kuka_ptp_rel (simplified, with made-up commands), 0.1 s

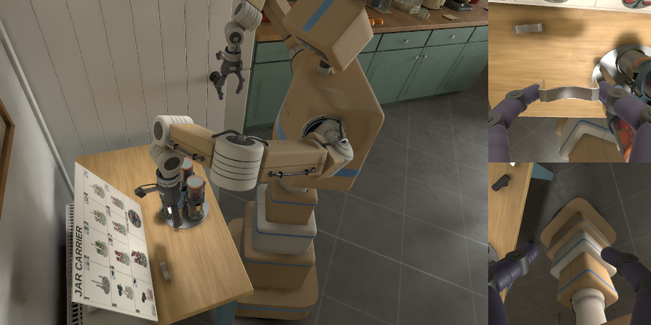R joints 136 29 -110 128 -67 33 -33, 296 -200 286, 0 0 -100, -75 -66 0, 64, tips 0 -41 146, 0 40 147. L joints 116 37 -122 94 -73 19 -98, 424 321 191, 0 0 -100, 46 -89 0, 52, tips 0 34 145, 0 -35 147. Torso joints 532. Base. Camera 272 860 955, -5 -71 -70, -99 -3 10

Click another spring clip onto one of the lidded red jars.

L: PTP_REL {A1 1.43, A2 -4.06, A3 -0.59, A4 -1.98, A5 0.69, A6 2.78, A7 1.89}
L: GRIP(37.9)
